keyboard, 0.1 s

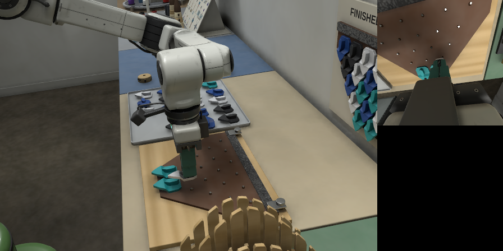R -44 465 657, -1 100 1, 16 1 -99, 6. Base. Camera 1334, -5 48 88, 100 10 0

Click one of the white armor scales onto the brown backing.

> s1 x6
